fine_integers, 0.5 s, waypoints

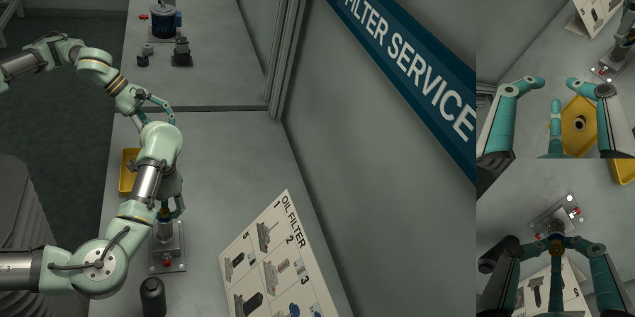R 524 8 160, -1 0 -100, 92 40 -1, 21, tips 0 -17 146, 18 9 146, -15 10 146. L 533 227 251, 68 -30 -67, -41 -91 0, 40, tips 0 28 147, 25 -14 147, -24 -14 146. Base. Camera 521 -607 931, 20 70 -68, 98 -19 10
52361,809,16036,-17200,-26235,65,2092,0,-1744,14619,1825,877,14639,-1463,995,14649,53315,22675,25142,26635,-5663,11872,4023,0,2792,14682,2454,-1420,14675,-2441,-1387,14627,0,0,0

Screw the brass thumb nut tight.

52375,964,15988,-7782,-30363,23,3752,0,-2633,14612,2345,1199,14642,-2436,1461,14589,53316,22695,25138,26636,-5662,11869,4054,0,2834,14665,2562,-1451,14683,-2451,-1383,14622,2,5,0
